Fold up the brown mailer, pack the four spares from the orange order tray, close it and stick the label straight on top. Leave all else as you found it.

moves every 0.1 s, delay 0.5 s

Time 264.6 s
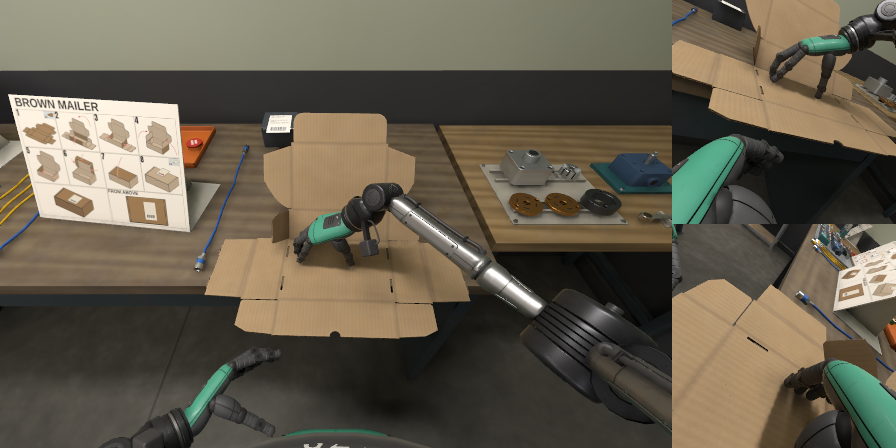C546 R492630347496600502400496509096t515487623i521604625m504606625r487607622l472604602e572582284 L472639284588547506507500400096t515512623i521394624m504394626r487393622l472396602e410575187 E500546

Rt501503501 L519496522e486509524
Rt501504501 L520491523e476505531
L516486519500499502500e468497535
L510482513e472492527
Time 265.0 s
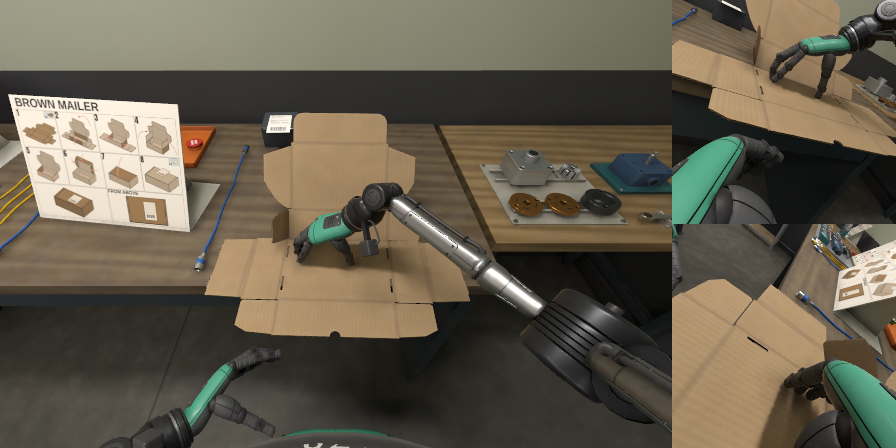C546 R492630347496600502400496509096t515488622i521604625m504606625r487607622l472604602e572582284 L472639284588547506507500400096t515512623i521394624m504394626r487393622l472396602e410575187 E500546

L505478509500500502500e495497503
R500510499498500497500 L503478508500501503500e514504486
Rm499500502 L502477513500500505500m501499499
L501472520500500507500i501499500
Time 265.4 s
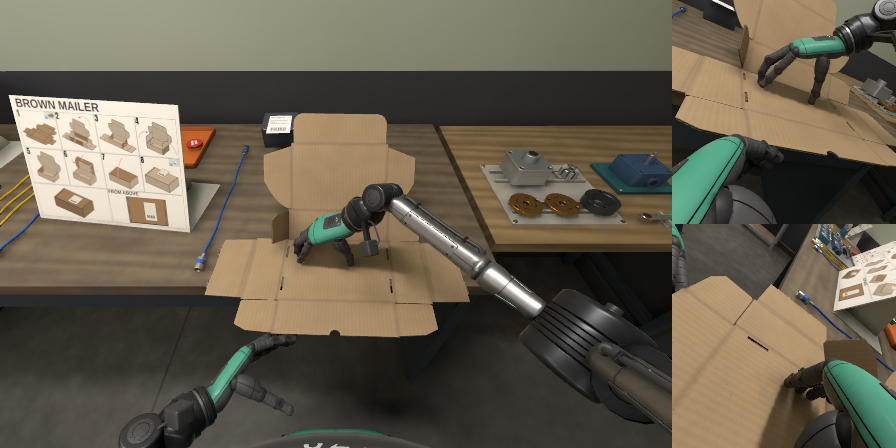C546 R492630347497600502400496509096t515488622i521604625m504607625r487607622l472604602e572582284 L480636292588547506507500400096t515512623i521395624m504394626r487393622l472396602e404578196 E500546

Rm499499502 L501474527500499509500
L500478533499499510500m503497499
Rm500499501 L501484535496497511500
Rm501498500 L503489533492495512500m503496499
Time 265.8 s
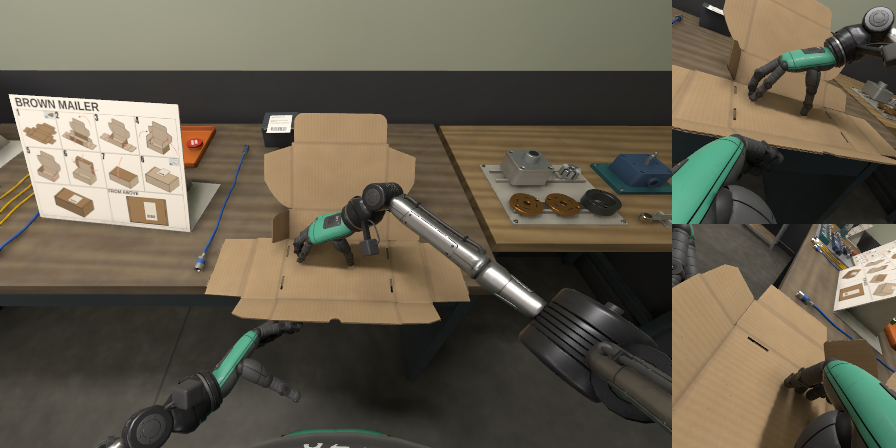C546 R492630347497600501400497509096t515489623i521604625m504607625r487607622l472604602e572582284 L482628295586550506507499400096t515512623i521395624m503394626r487393622l472396602e401577199 E500546

L504493529490493512500
L503496525490493511500m502493499
Rm501497501 L499500517493496508500m501492499
Rm502497501 L493502508
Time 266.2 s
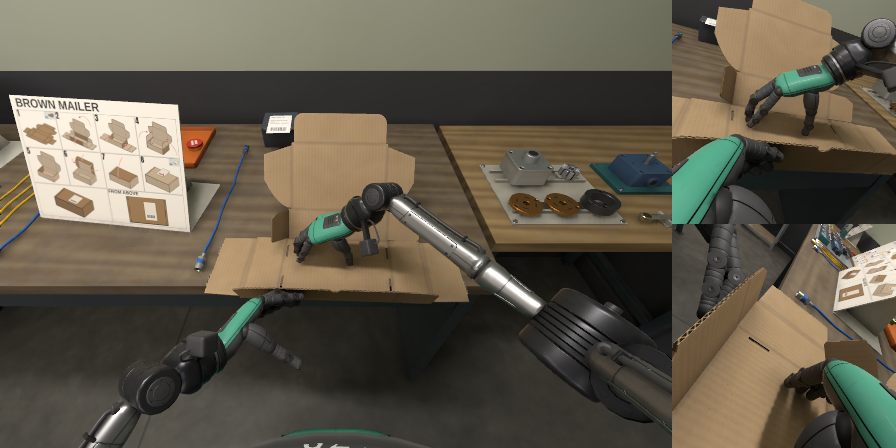C546 R492630347496600501400496509096t515490623i521604625m503608626r487607622l472604602e572582284 L483619305580560506509498400096t515512623i521394624m503396626r488393622l472396602e414586198 E500546

L483504496501502499500m500493498r500497499
Rm502496502 L475506486506505495500r500496499
L467508480508507492500m498494498
L461509478509508491500m498495499r500499500
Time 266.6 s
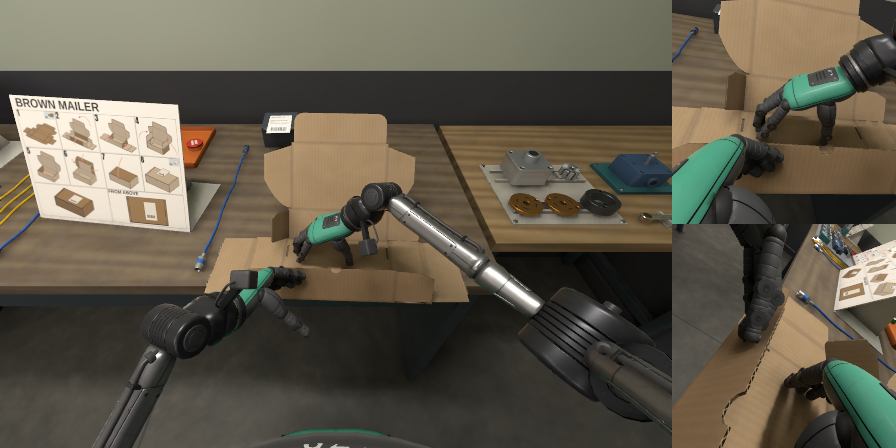C546 R492630347497600501400497509096t515490623i521604625m503608625r487607622l472604602e571582284 L484616316570572504519487403096t515512623i521394624m505396626r488395622l472396602e427597209 E500546

Rm502495502 L456511482507508493500m498497500r500501500e454463481
L454512487504507495500m498498500e463468491
L458511492502506497500e475477496
Rm502495502 L464509495501505498500m499500500e487487498
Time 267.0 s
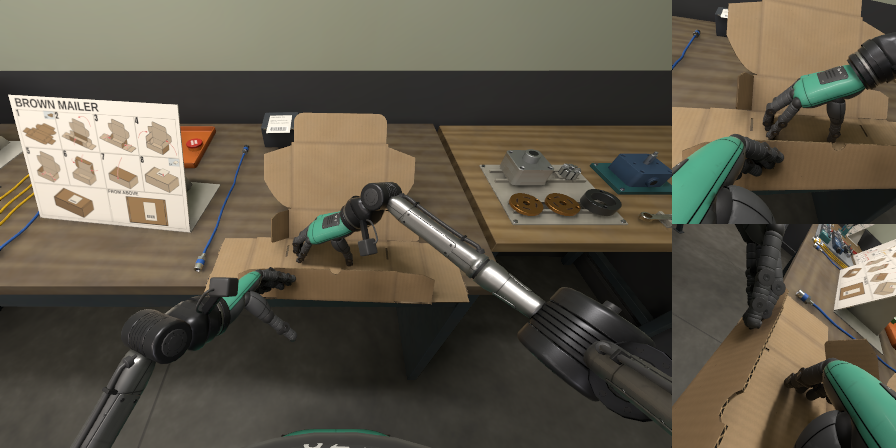C546 R492630347497600501400497509096t516490623i521604625m503608625r487607622l472604602e571581284 L477617312572570504515491401096t515512623i521394624m506392625r488393621l472396602e422595207 E500546

Rm502494502 L477503506501503500500m500501500e491497507
L490496520500502501500m500503501
L502491532500504501500
L512489537500506499500m501502501
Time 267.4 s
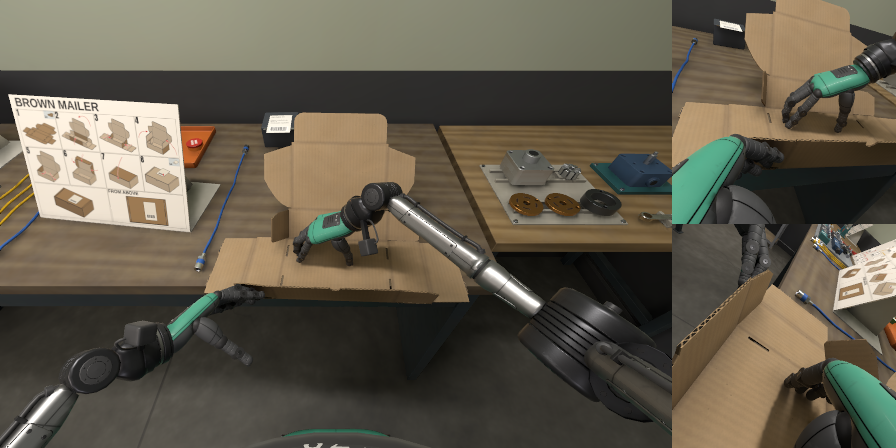C546 R492630347497600501400497509096t516489623i521604625m504608625r487607622l472604602e572582284 L460621305578563502503499400096t515512623i521394624m504390625r488393621l472396602e405581199 E500546

Rt500503500 L521491532499509496500i500498499
Rm502493502 L526493523499512493500
L529496510499514491500i500497499
L530499500498515490500
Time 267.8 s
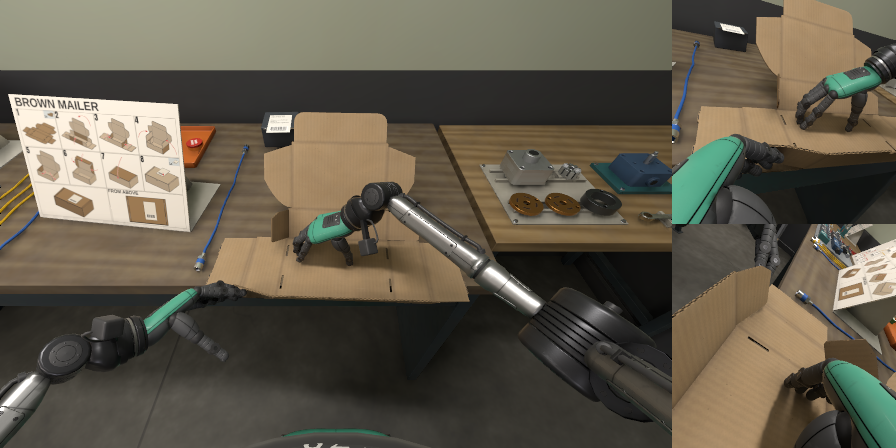C546 R492630347497600501400497509096t516489623i521604625m504608625r487607622l472604602e572582284 L453621309578563499498500400096t515512623i521396625m503392625r488393621l472396602e399578202 E500546

Rt499503501 L526503492497514491500
L519505489498511492500
L509503493499506496500
Rm502493503 L500501500500500500500i500501500m500501499
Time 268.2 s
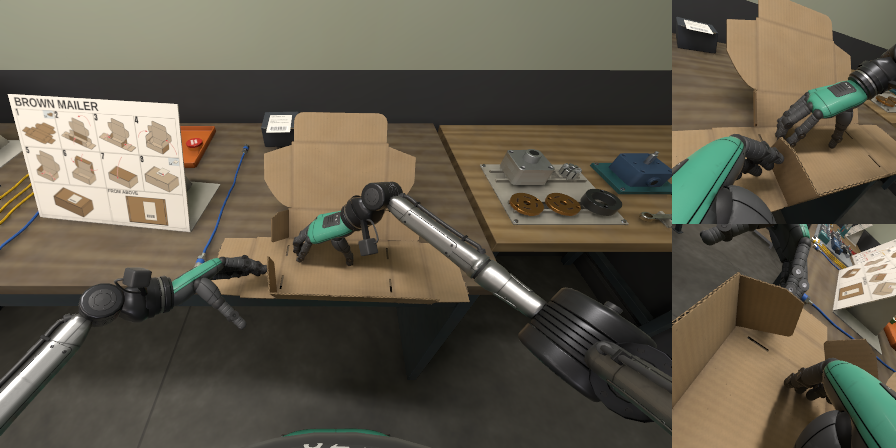C547 R492630347497600501400497509096t516490622i521604625m504608625r487607622l472604602e572582284 L462617320581557486483500401096t515512623i521395624m504393626r488393621l472396602e398584219 E500546

Rm502493502 L490497507501495504500
Rt499503501 L481496510502491507500i500501500
Rm502492502 L474496509502489510500
L471497505503489511500
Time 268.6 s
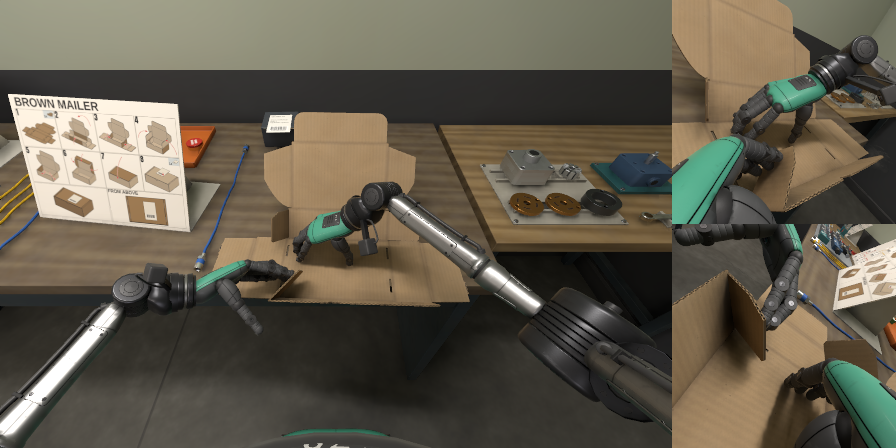C547 R492630347497600501400497509096t516489622i521604625m504607625r487607622l472604602e572581284 L471618316583546470465500406096t515512623i521393624m504393626r488393621l472396602e402589227 E500546

L473498500503491510500
L478499495502494508500
Rt498503500 L487500496500498505500
L495500499
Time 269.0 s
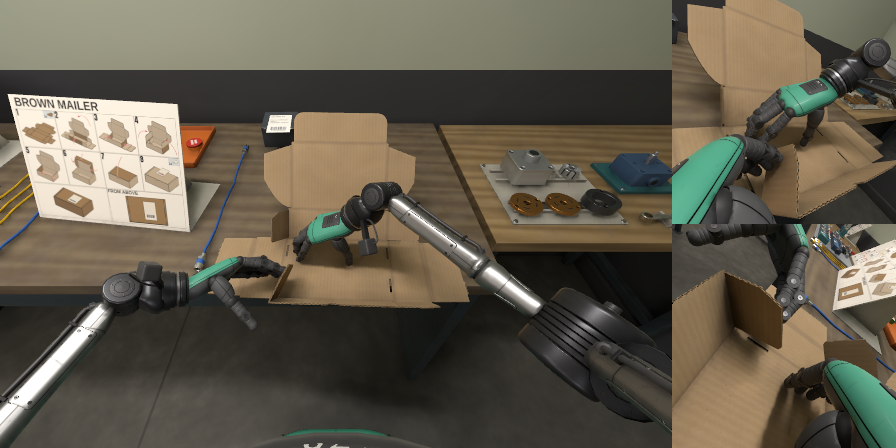C547 R492630347497600501401496509096t516489623i521604625m504607625r487607622l472604602e572582284 L466617318582553478474500404096t515512623i521394624m504394625r488393621l472396602e400587225 E500546

hold
L500500501500500500500
hold
Rt499503501
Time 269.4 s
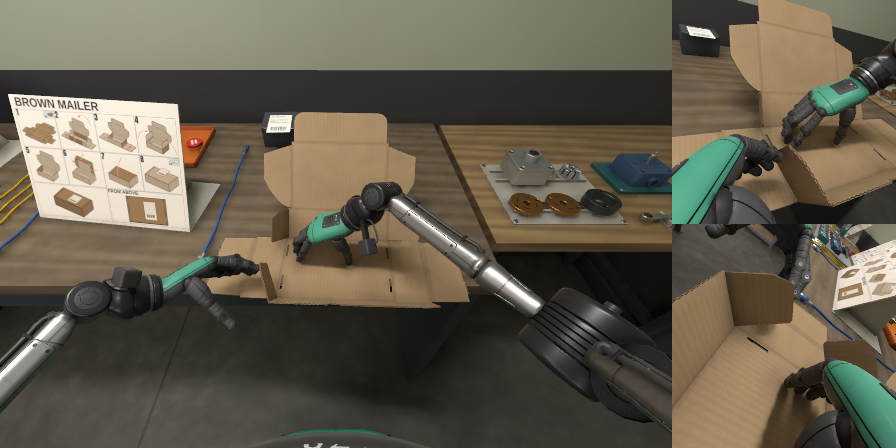C547 R492630347497600501401496509096t516490623i521604625m504607625r487607622l472604602e572582284 L456617318576564489485501401096t515512623i521394624m504394625r488393621l472396602e395581219 E500546

Rm502492501
hold
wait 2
Rt499503500
Rm502492502
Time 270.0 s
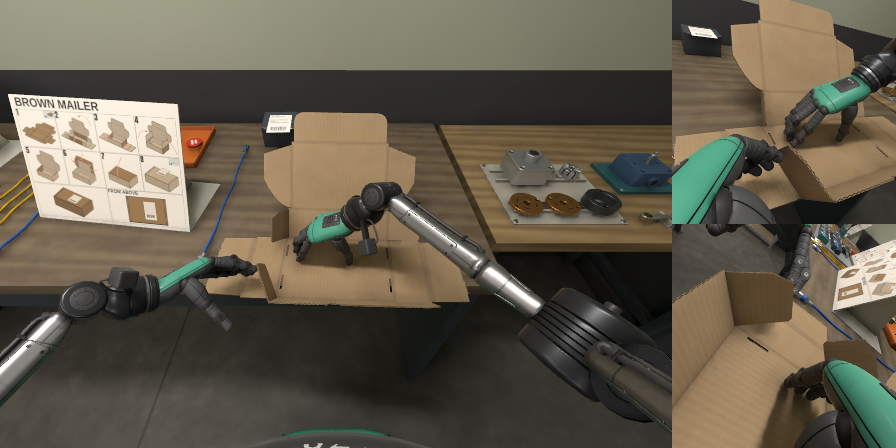C547 R492630347497600501401496509096t515490623i521604625m504607625r487607622l472604602e572582284 L455617318576564488485500401096t515512623i521394624m504394625r488393621l472396602e394580218 E500546

hold
Rt499503501
Rt499504501
hold
Rt499504501m502492503
Rt499503501
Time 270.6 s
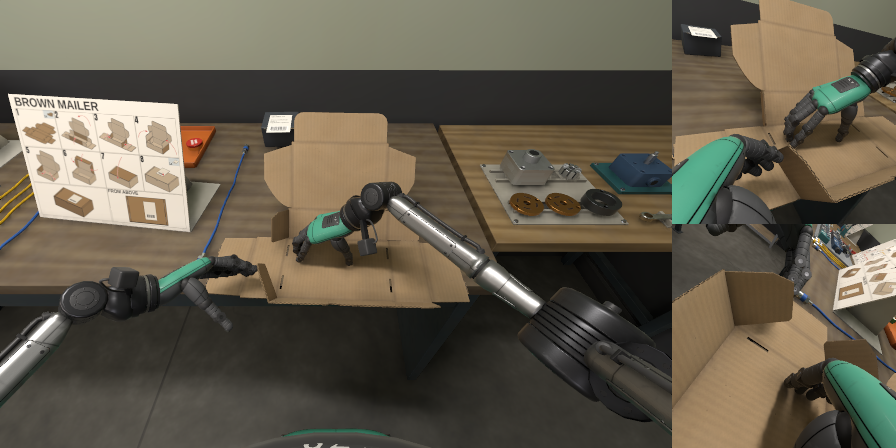C547 R492630347497600501400497509096t515490622i521604625m504607625r487607622l472604602e572581284 L455617318576564488485500401096t515512623i521394624m504394625r488393621l472396602e394580218 E500546

hold
hold
hold
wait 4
Rm502492501
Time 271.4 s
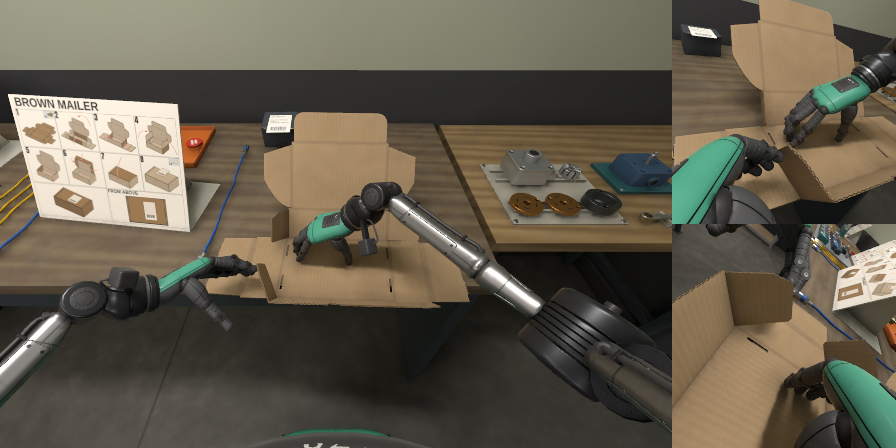C547 R492630347496600501401496509096t515490623i521604625m504606626r487607622l472604602e572582284 L455617318576564488485500401096t515512623i521394624m504394625r488393621l472396602e394580218 E500546

hold
hold
hold
hold
Rm502492502
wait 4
Rt500502500
hold
hold
hold
Rm502491503
hold
hold
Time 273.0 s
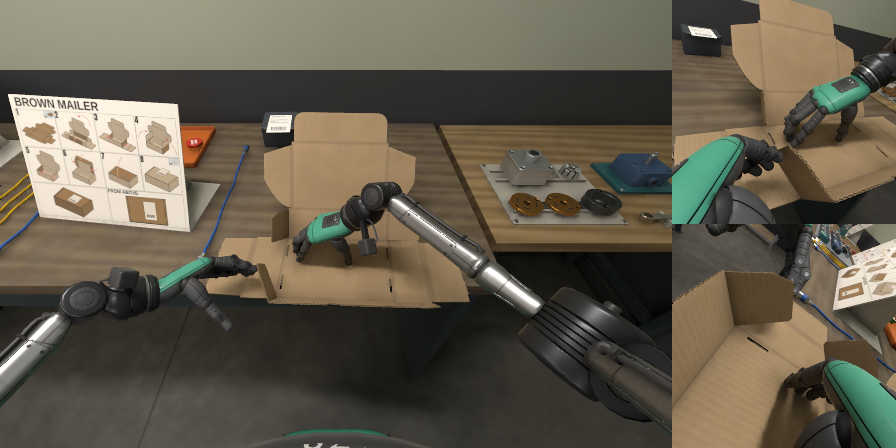C547 R492630347497600501400497509096t515490623i521604625m504607625r487607622l472604602e572582284 L455617318576564488485500401096t515512623i521394624m504394625r488393621l472396602e394580218 E500546

hold
Rm502491502
hold
hold
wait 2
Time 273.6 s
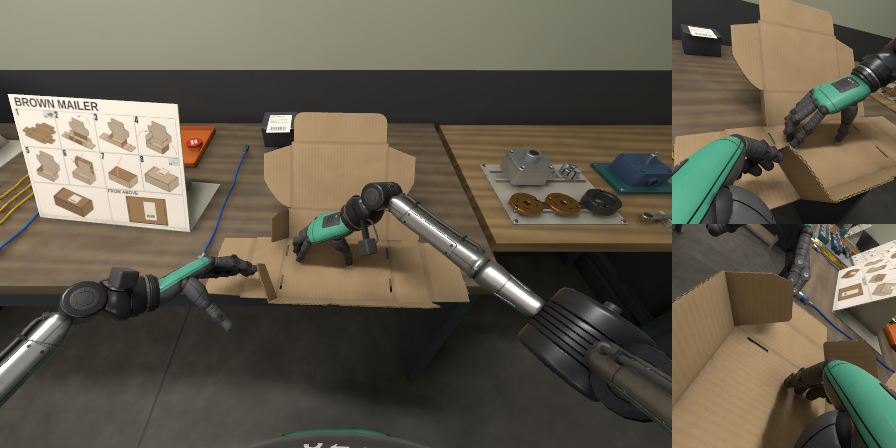C547 R492630347496600501401496509096t515490623i521604625m504606626r487607622l472604602e572582284 L455617318576564488485500401096t515512623i521394624m504394625r488393621l472396602e394580218 E500546

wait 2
Rm502492502
Rm502492501
R504510497 L499500501
R507506494497503499500 L498495503502503501500
R513502490497506502500 L497489506505507503500
R519496487496510506500m501493501 L501481509507510505500
R523490487496513509500m499499500 L507477511508513507500
R526485488496514510500t502499500m498506499 L519476514508514508500
R528484490497515511500t500497501m498507499 L531478517508515508500
R531485494497515511500t500496500m499506499 L541486519508515508500
R534486497496515512500 L546495519508515509500
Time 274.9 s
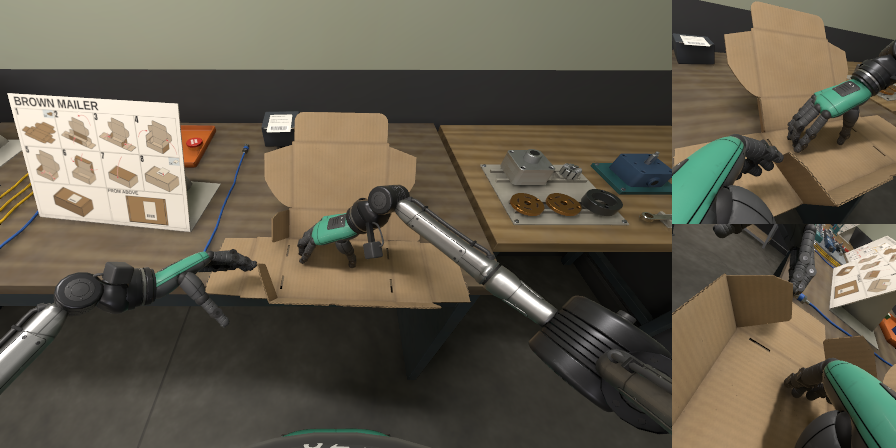C547 R495629344494600499401494515095t513492623i521604625m506600626r487607622l472604602e575582281 L454614319573567487478504402096t515512623i521394624m504394625r488393621l472396602e394580219 E500546

R537488501496515512500 L545503518509515509500
R540491506496515511500 L541508516509515508500
R542493512496515511500 L534513513508515508500
R544494517496515511500 L527515512508515508500
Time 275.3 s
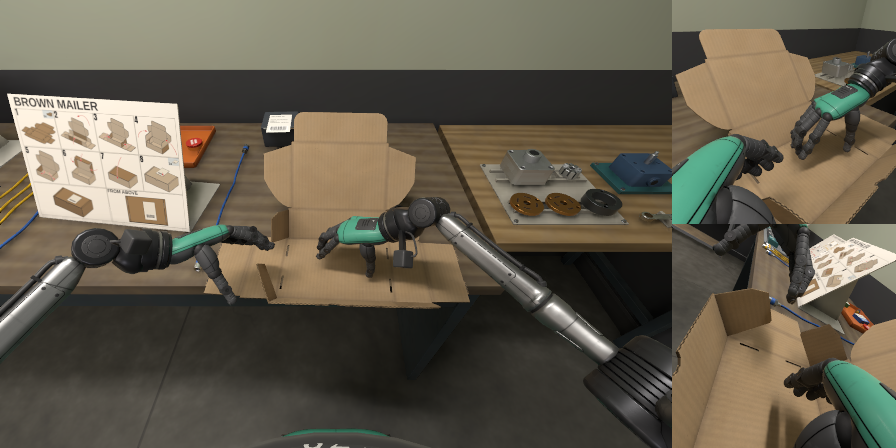C547 R505623340479598497408481535096t515490623i521604625m504604626r487607622l472604602e588585271 L463605325561577481457511410096t515512623i521394624m504394625r488393621l472396602e391579233 E500546

R545497523496514511500 L521517511509514508500
R545500528496514511500 L518517510509515508500
R542504532496513511500 L515518509509515508500
R540505536495513511500 L512518508509515508500
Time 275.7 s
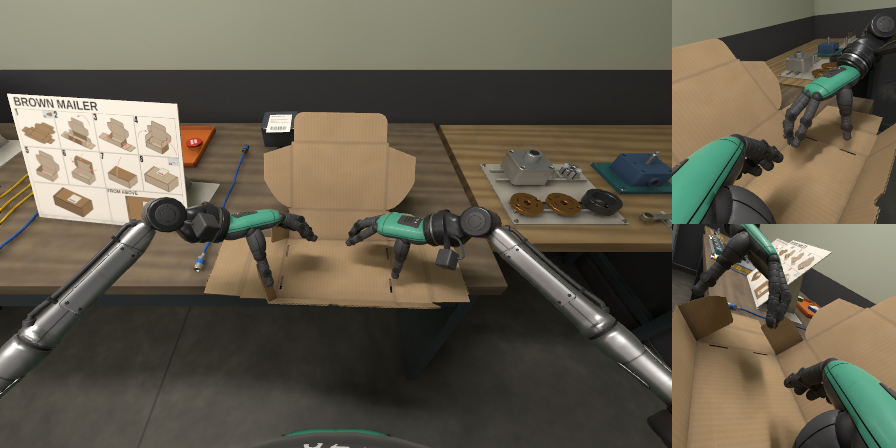C547 R520618341462593498423469555096t515488623i521604625m504606625r487607622l472604602e598584259 L480607332546586478437514424096t515512623i521394624m504394625r488393621l472396602e399584251 E500546

R536507539494513511500 L509519507509515508500
R531508539493513511500 L507518507508515507500
R524509537492513511500 L505518507508515507500
R517509534492513511500 L503518506509515507500
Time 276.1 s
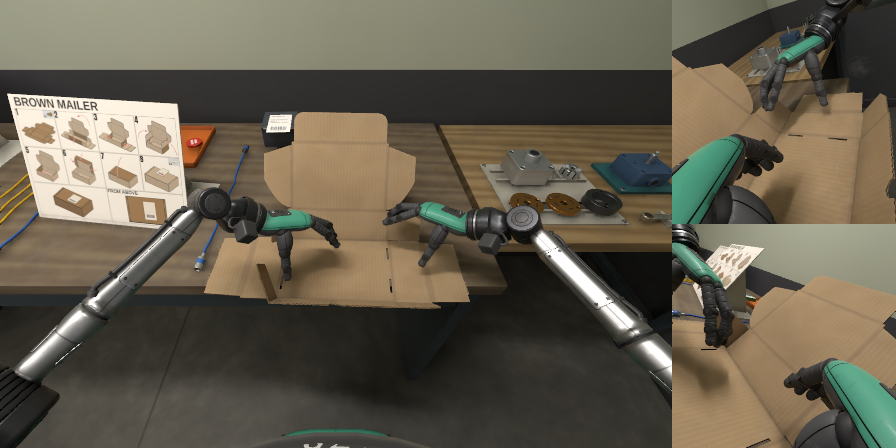C547 R539617352447585502442462572096t515488623i521604625m504606625r487607622l472604602e601584255 L488614337530593481420513442096t515512623i521394624m504394625r488393621l472396602e408585263 E500546

R510509530492513510500 L502518505509515507500
R504508526491512510500 L501516504508514507500
R498507521491512511500 L500513503506511506500
R493506517491512511500 L500509503504508504500
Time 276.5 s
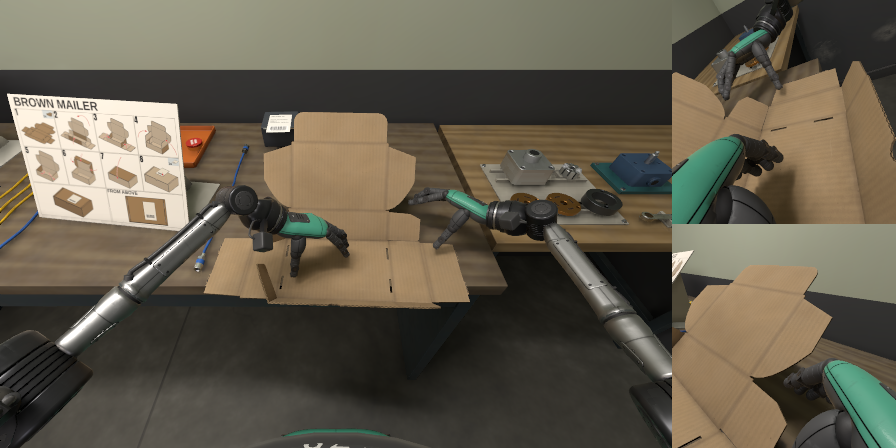C547 R553620369434575505463461584096t515488623i521604625m504606625r487607622l472604602e596584263 L491623341515598487408509462096t515512623i521394624m504394625r488393621l472396602e414585270 E500546

R490505514491512511500 L499509501502504503500m499499501
R489504512491511510500 Lt499500500m499498502
R489504508492509509500 L499509500499500502500
R490503504493508508500e500504494 Lm499498502
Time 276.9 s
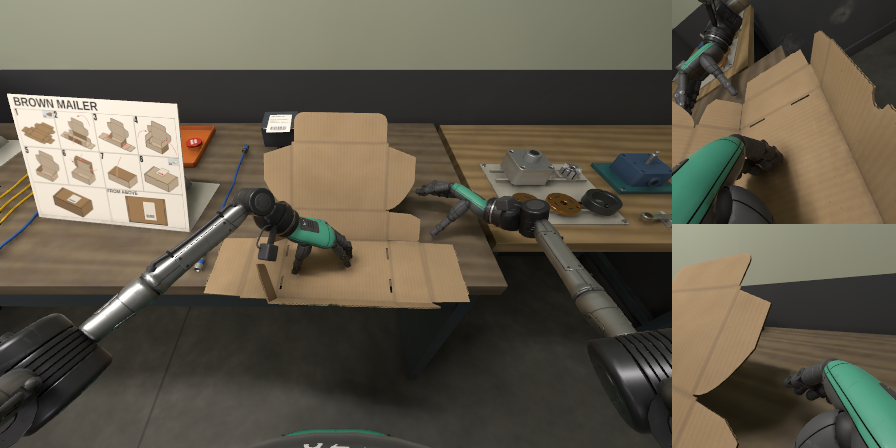C547 R556623382424564509484469594096t515488623i521604625m504606625r487607622l472604602e588582274 L492630343503600497401503483096t516512623i521394624m505395624r488393621l472396602e418584274 E500546

R495499495494507506500 Lt498499500
R501493486495508504500 Lm498497501
R500488476494510502500 Lm498497501
R495484471494511501500
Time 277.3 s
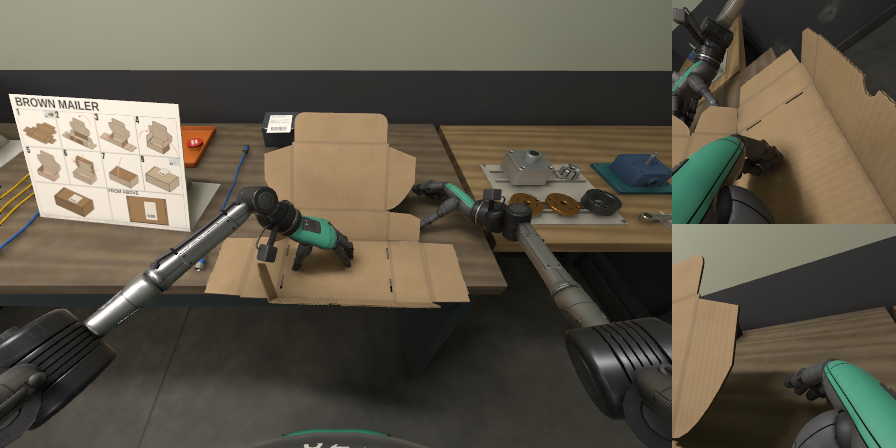C546 R552624387416553514504481598096t515488623i521604625m504606625r487607622l472604602e583583278 L492630345502600501401503489096t516513623i521394624m505395624r488393621l472396602e419583276 E500546

R487486472493511501500 Lt498499501m498496502
R480489476493510502500e522494476
R474493480493510502500t502498499e498510477 Lt498498500m498495501
R472498484493511502500t502497499e474526476
